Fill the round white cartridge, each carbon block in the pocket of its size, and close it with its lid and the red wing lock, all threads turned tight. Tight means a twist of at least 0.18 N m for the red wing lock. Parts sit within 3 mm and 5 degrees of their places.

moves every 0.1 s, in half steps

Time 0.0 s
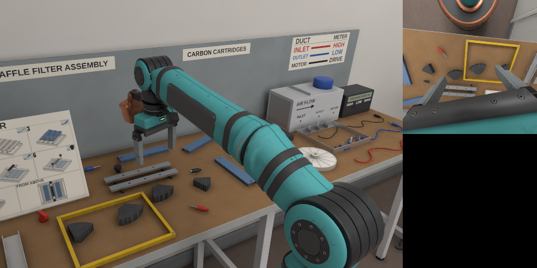C526 R473621469500600500436500423110

R502498498
B499496500
B497484500
B493468500
B490453500
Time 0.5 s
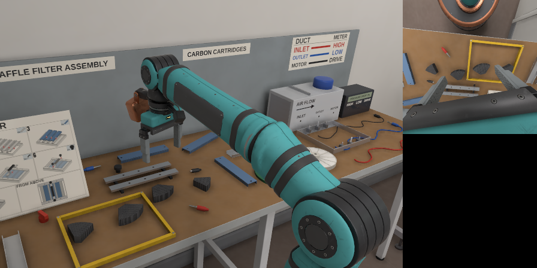C526 R479621473500600500436500423110

B488444500
B487441500
B488442500
B489449500
B492461500
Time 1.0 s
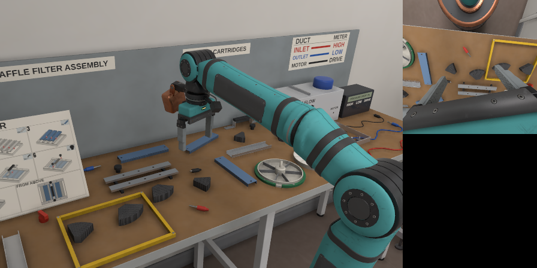C526 R502621491500600500436500423110

B495477500
hold
hold
hold
hold
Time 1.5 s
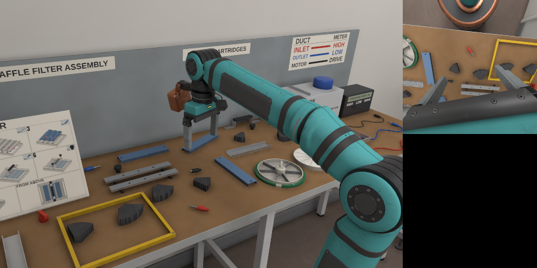C526 R504621493500600500436500423110

hold
hold
hold
R486504492500508500466
R466512485500518500500
R429528470500540500500
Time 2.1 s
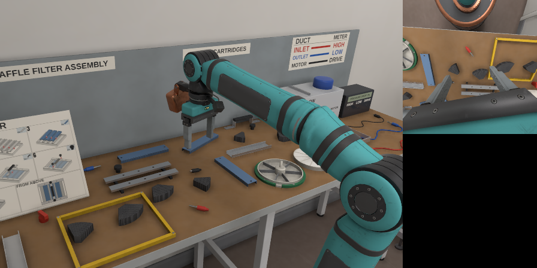C526 R501622492500600500432500427077

R399542456500560500500
R373552445500580500500
R361558439500594500500
R356560437500604502500
R356560437500608502500
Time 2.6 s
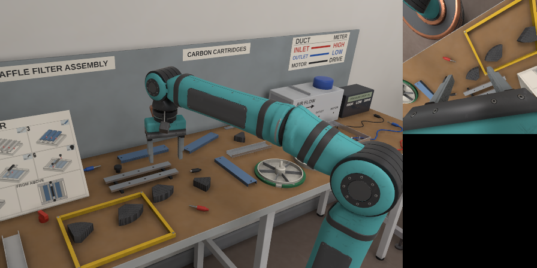C526 R475633482501600500403501478076

R358558437500610502500
R359558439500612502500
R357558439500614502500
R355560439500614502500
R352562437500612502500
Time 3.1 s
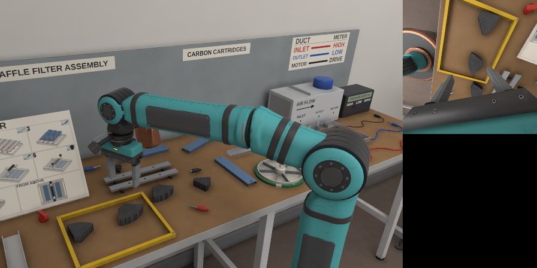C526 R446645469500600501416500554076

R352566437498608502500
R359570441498600502500
R369572445498590502500
R403568458500572500500
R439560473500550500500
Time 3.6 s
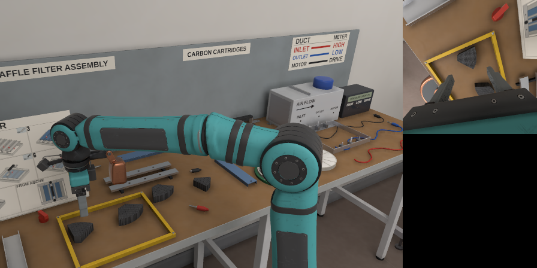C526 R420660458501600500466500594076

R474540489500528502500
hold
R500504500498504502500
hold
R502498502
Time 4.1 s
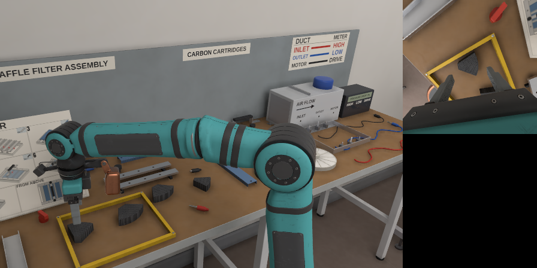C526 R418664457500600500474500597076

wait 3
R504496500
hold
R506494500
R504496500
hold
hold
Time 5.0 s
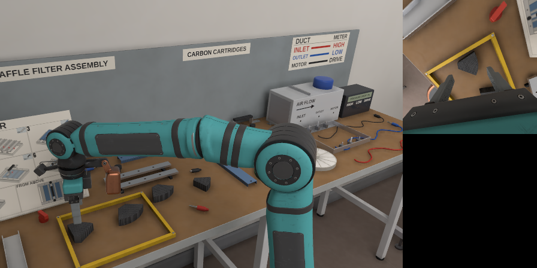C526 R418664457500600500474500597076

R498526494500508500500
R494554490502514500500
R494570488
R496562494
R502544498
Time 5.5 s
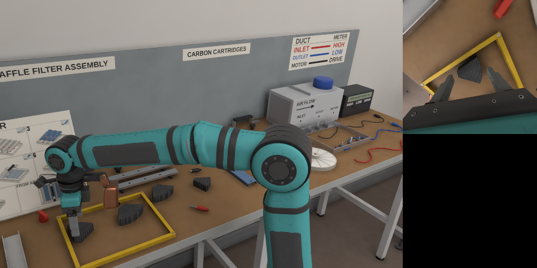C526 R417674456500600501480499598076

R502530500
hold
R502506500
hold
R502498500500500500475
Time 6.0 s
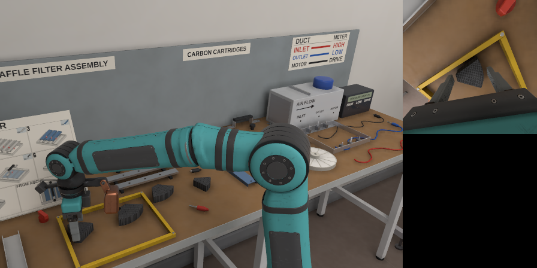C526 R417677456500600501480499598076

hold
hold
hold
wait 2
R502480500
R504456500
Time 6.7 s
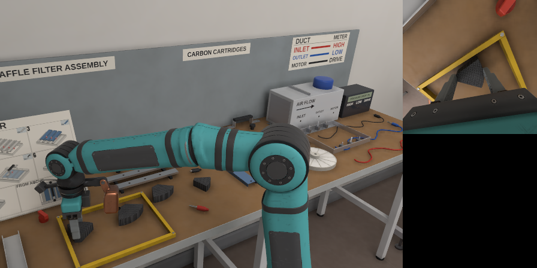C526 R416677456500600501480499598060

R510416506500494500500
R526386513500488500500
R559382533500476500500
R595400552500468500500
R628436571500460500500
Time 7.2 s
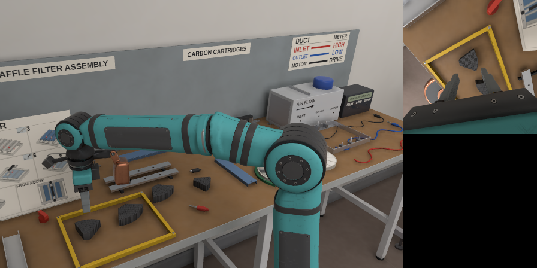C526 R426657461500600501467500594051

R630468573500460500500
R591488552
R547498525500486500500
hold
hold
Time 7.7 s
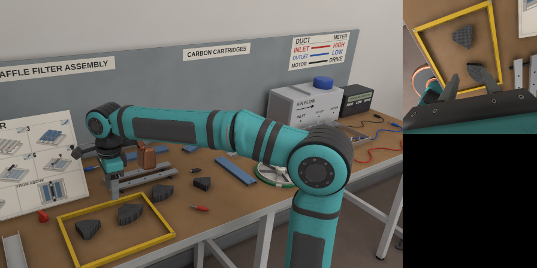C526 R440654469500600500453500588051

hold
R490500492500504500525
R476504485500508500500
R447516467500518500500
R425532454500526500500
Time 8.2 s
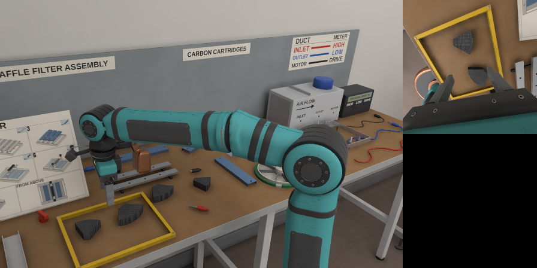C526 R435656467500600500458500591076

R417554448500534500500
R423572454500536500500
R447570467500528502500
R472556483500520502500
R492532492
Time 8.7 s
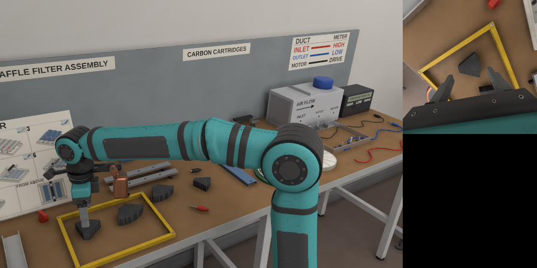C526 R423669459500600501477499597076

hold
hold
hold
hold
R502518502
R502536502
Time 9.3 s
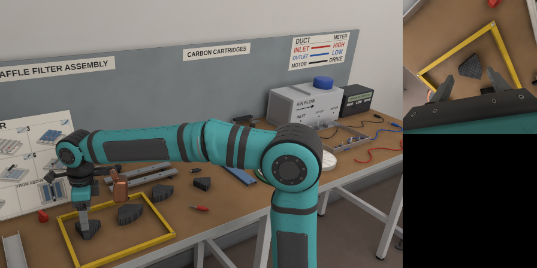C526 R422671459500600501478499598076

R502546502
R502536500
R504520500
hold
R502500500
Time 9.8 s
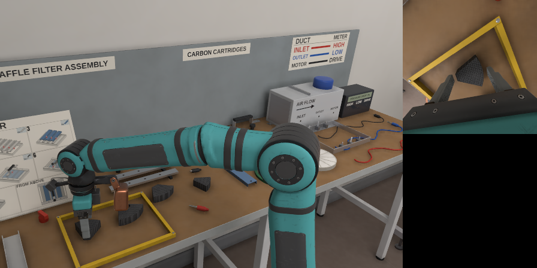C526 R423678459500600501478499598076

R502498500500500500475
hold
hold
hold
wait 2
R502480500
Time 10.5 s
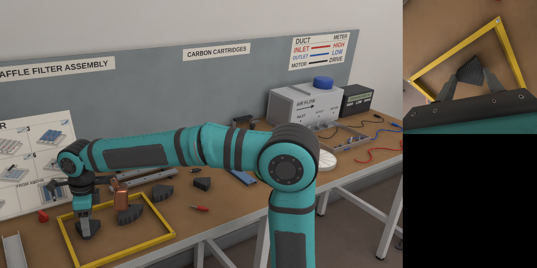C526 R422678459500600500478499598060

R502458500
R508420504500504500500
R520390510500506500500
R553384529500514500500
R587398548498518500500
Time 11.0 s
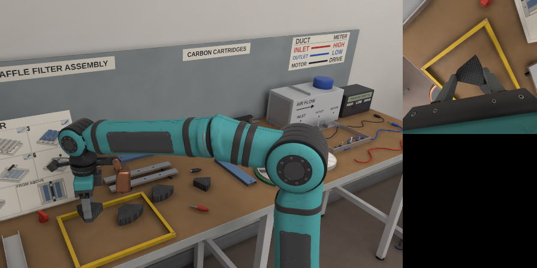C526 R426661461500600501483499598060

R620432567500524500500
R638464577500526500500
R644486581500530500500
R648496581500530500500
R648500581500532498500
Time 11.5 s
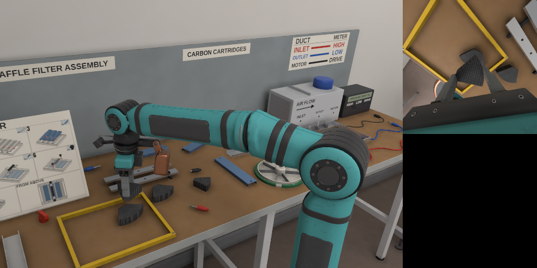C526 R454654477499600499502501600060

R648500581502532498500
R648500583502534498500
R648498583502536498500
R648500583502536498500
R648500583502536498500
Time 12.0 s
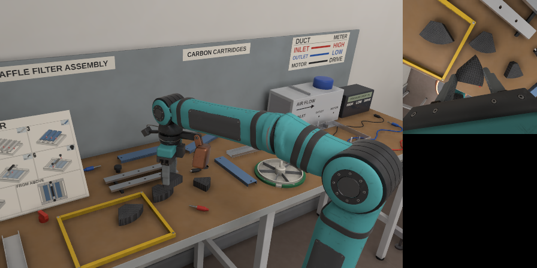C526 R483654494499600500526501597060

R648500583502536498500
R648500583502536498500
R648500583500538498500
R648500581500538498500
R650500581500538498500
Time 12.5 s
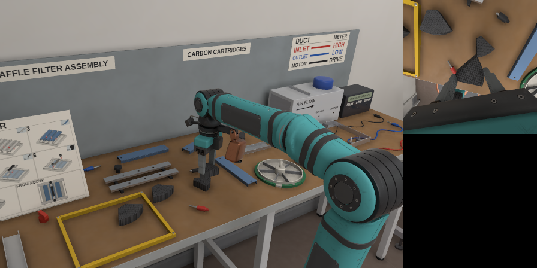C526 R513654511499600499550501587060

R650500581502536498500
R650500583502536496500
R648500583502536496500
R648500583502536496500
R648500583500536498500
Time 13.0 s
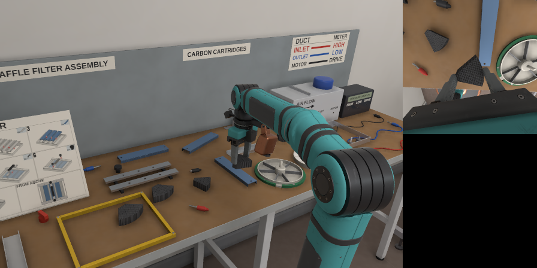C526 R543655527500600500570500572060

R650498583500534498500
R650500583500534498500
R648500583502532498500
R648502581502532498500
R648502581502530498500
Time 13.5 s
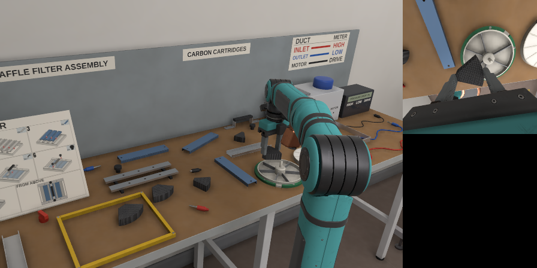C526 R572655544500600500584500554060

R646510581500528498500
R630532571500524498500
R607556560500520498500
R569568536502514498500
R534562519
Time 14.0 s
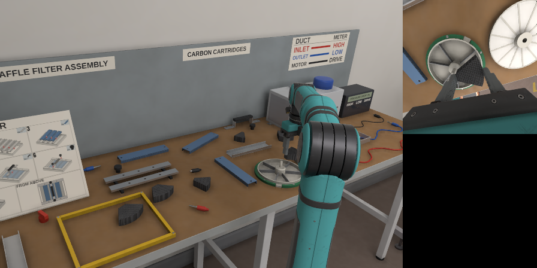C526 R595663557500600499592500540060

R510538506
R502518500
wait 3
R500498498
hold
R498498496
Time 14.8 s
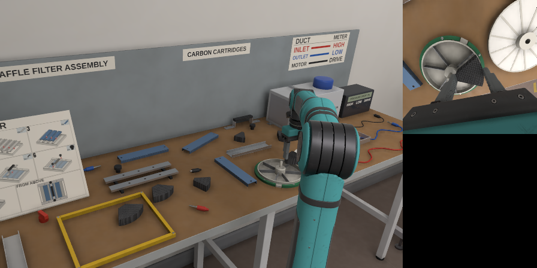C526 R596667557501600500592499540060

R498498494
hold
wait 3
R500498496500498500500
R500498492
R500502492
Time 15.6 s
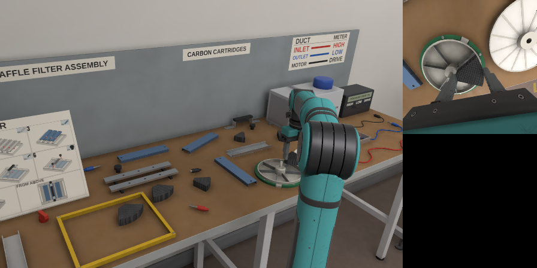C526 R595667557501600500591499540060

R502506494500498500500
R502510496
R502512498
R500512498
R500512498
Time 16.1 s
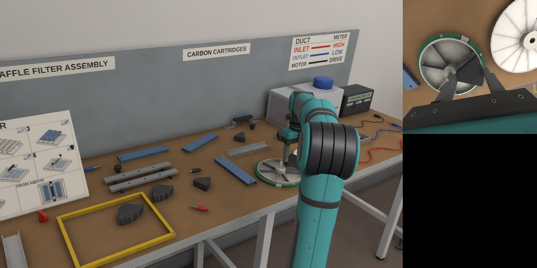C526 R595670556501600500591499541060

R500512496
R500512496
R500512496
R500512498
R500512498
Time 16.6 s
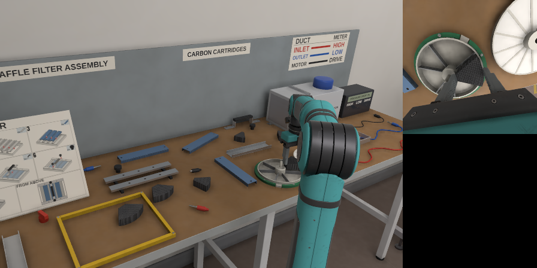C526 R595673556501600500591499541060

R500512498
R500510498
R500506498
R500502498500500500510
R500498496500500500504
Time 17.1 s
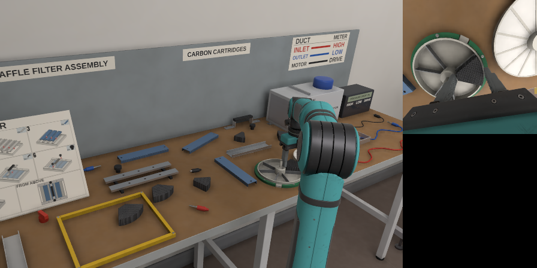C526 R595675556501600500591500541070

hold
hold
hold
hold
R500480498
R502458502
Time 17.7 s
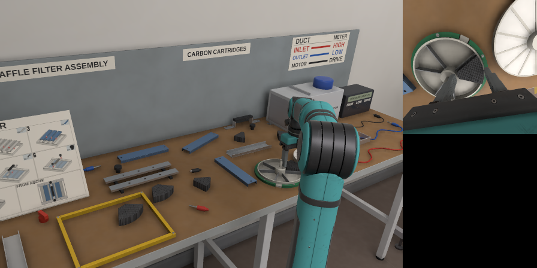C526 R595674556501600500591500541064

R502424520500496500500
R505402546500490500512
R510412590500480500500
R515438628500474500500
R518472656500468500500
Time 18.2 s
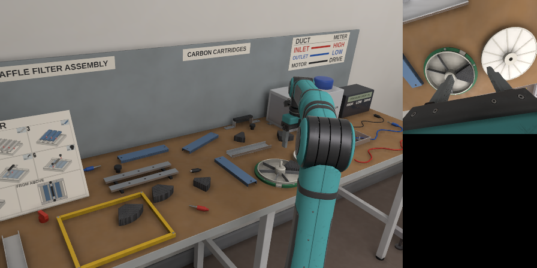C526 R597659571501600499586500551076

R518490670500466502500
R518496672502464502500
R518498672502462502500
R518502672502462500500
R518508668502464500500
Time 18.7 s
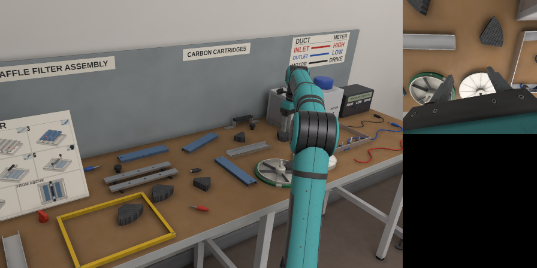C526 R601658606500600499570501571076

R518532656502468500500
R515556634502472500500
R510568588502480500500
R505562546502486500500
R502538514
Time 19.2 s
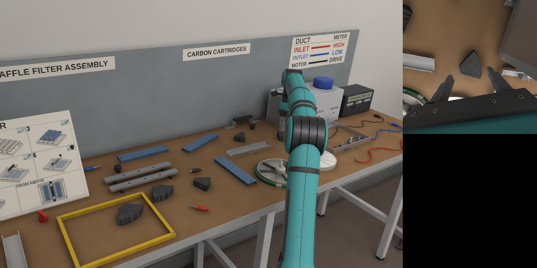C526 R603669627500600499558500582076

hold
hold
hold
hold
hold
R500516498
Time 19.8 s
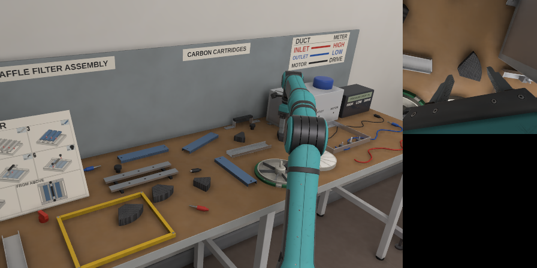C526 R603671628500600500557500582076

R500534498500498500500
R500542498
R500534498
R500516498
R500506496
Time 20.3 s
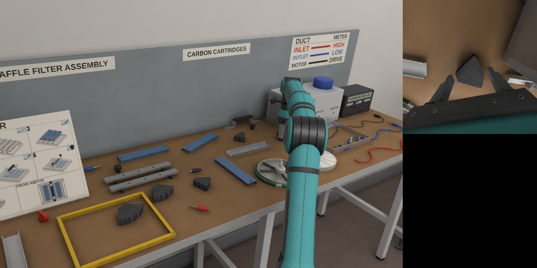C526 R603677628500600500557500582076

hold
R500498496500500500474
hold
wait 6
R502494498
hold
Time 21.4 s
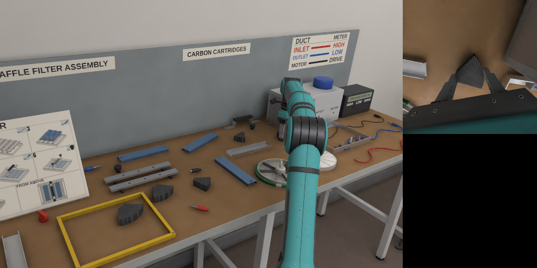C526 R603678628500600500557500582060

hold
hold
hold
R500480496
R500456496500498500500
R496416488500484500500
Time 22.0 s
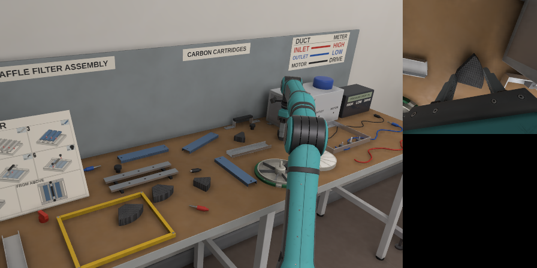C526 R603676628500600500556500583060

R491386474500464500500
R479382438500434500500
R466400403502408500500
R455436375502392500500
R451464365500384500500
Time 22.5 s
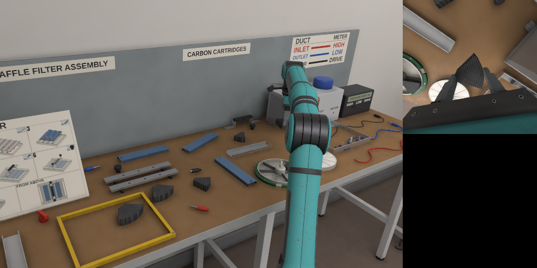C526 R598656615500600500514500599060

R451486367500382500500
R453496369498380500500
R453496371500380500500
R455496371500380500500
R455496373500380500500
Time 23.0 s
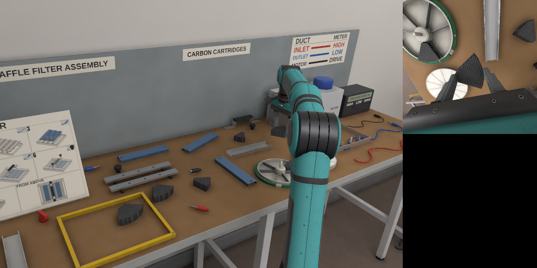C526 R589655589501600500435500576060

R455496373500380500500
R453496371500380500500
R453496367500380502500
R451500361500380502500
R449510359500384502500
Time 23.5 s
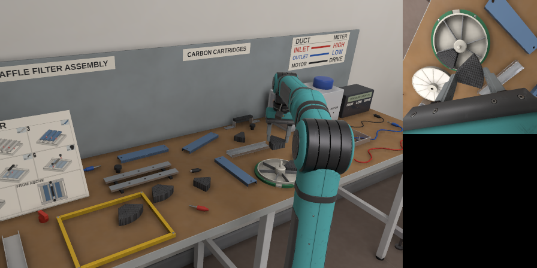C526 R579655563500600501400500501060

R453540373500396500500
R464568397500412500500
R479578436498442500500
R489568468
R498540488
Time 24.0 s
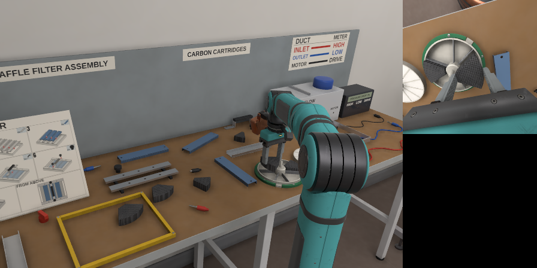C526 R572667544500600500415500447060

R500518496
hold
hold
R500498498
R500500498
R500504498
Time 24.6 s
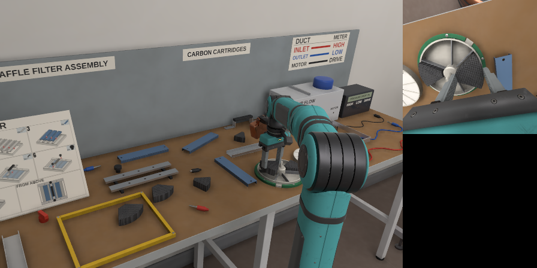C526 R572669544500600500415500447060

R500506498
R500510498
R500512498
R500512498
R500512498
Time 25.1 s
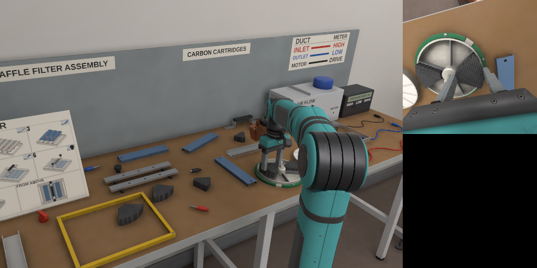C526 R572672544500600500415500447060

R500512498
R500512498
R502512496
R502508496
R502504496500500500510
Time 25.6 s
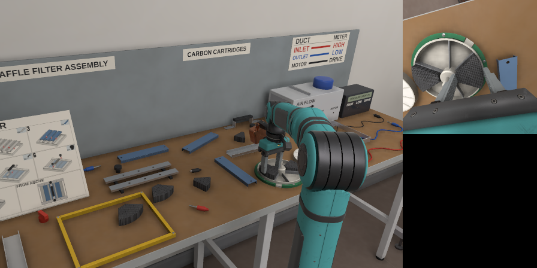C526 R572675544500600500415500447060

R500498498500500500504
hold
hold
hold
R500498498
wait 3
R500480498
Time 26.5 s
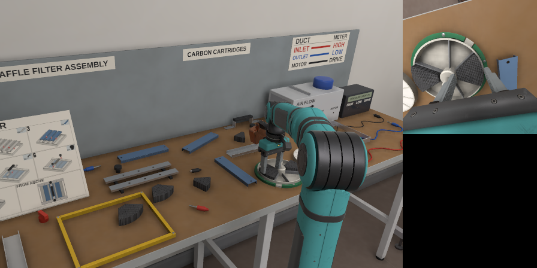C526 R572675544500600500415500447064

R498460496
R484424488502504500500
R463404477502510500512
R423410458500520500500
R389436441500528500500
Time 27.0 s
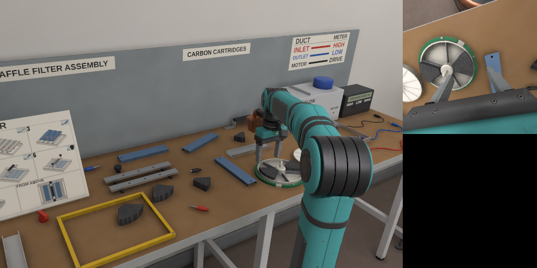C526 R565660540500600500412500452076

R362468429500534500500
R352486423500536502500
R350494421500538502500
R350498421500540502500
R348498422500542502500
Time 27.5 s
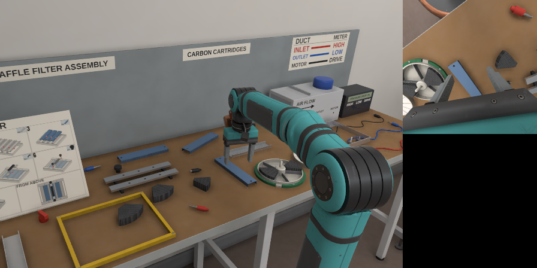C526 R535658525501600501403501477076

R348500422500544502500
R348500420500544502500
R348500420498546502500
R348498420498546502500
R348498422498546502500
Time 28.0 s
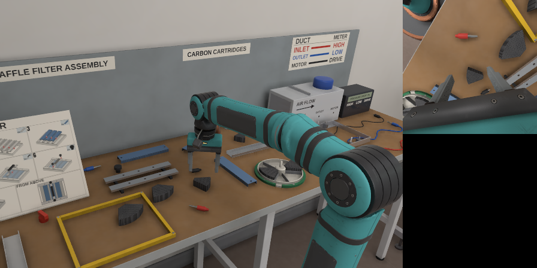C526 R504658509501600500400501508076

R348498422500544502500
R348500422500544502500
R348500422500542502500
R348500422498542502500
R346502422498540502500
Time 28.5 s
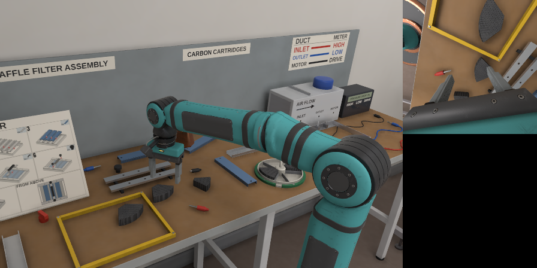C526 R474658494501600501407500538076

R350510423498538502500
R362532431498534502500
R385556441498530502500
R423566460498522502500
R459562477500514502500
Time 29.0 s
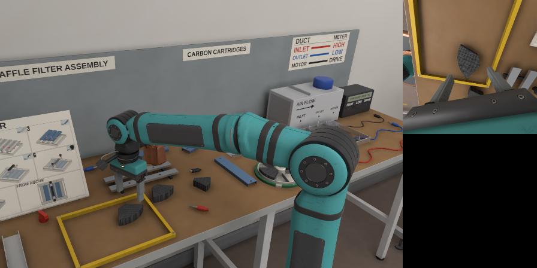C526 R450666482500600500418500557076

R486540492500508502500
hold
hold
hold
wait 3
R504498500
